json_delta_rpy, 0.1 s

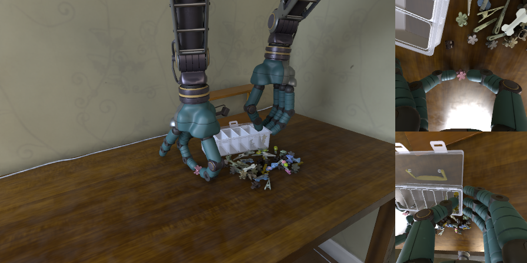R 886 -210 74, 3 14 -99, -22 -96 -14, 12, tips 0 -22 232, 37 18 235, 0 18 235, -37 18 235. L 834 99 2, 1 0 -100, -99 -12 -1, 27, tips 0 30 208, 37 -164 207, 0 -25 210, -37 -164 207. Camera 224 411 425, 82 -42 -38, -48 -88 -5

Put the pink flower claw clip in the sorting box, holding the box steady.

{"right": {"grip": 0.01, "thumb": {"thumb_x": 0.0, "thumb_y": 1.1, "thumb_z": 0.5}, "index": {"index_x": 0.0, "index_y": -1.6, "index_z": 0.0}, "middle": {"middle_x": 0.0, "middle_y": -1.7, "middle_z": 0.0}, "ring": {"ring_x": 0.0, "ring_y": -1.6, "ring_z": 0.0}}, "left": {"grip": 0.10, "thumb": {"thumb_x": 0.0, "thumb_y": -1.2, "thumb_z": 0.0}, "middle": {"middle_x": 0.0, "middle_y": 1.3, "middle_z": 0.0}}}
